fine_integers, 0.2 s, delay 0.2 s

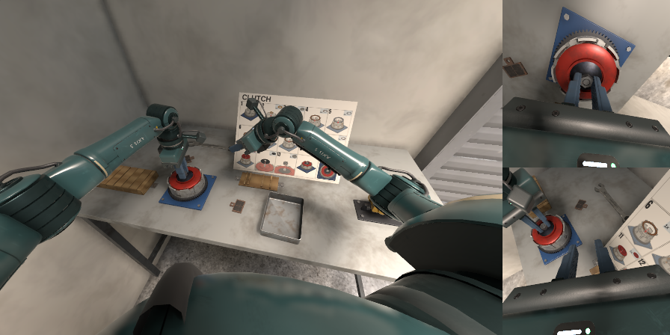R 571 -139 175, 59 48 -65, 64 -77 1, 30. L 594 49 91, 0 0 -100, -94 34 0, 19. Base. Head -19 44. Camera 107 -27 534, 68 -24 -69, -33 -94 0
57145,-13887,17480,-24672,-8956,-11504,2996,59359,4945,9109,-17981,25757,54,1869,0,0,0,-3361,7672

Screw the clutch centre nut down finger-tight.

57145,-13866,17481,-24671,-8957,-11507,2996,59343,4939,9219,-5036,31010,100,1660,1,4,2,-3349,7657
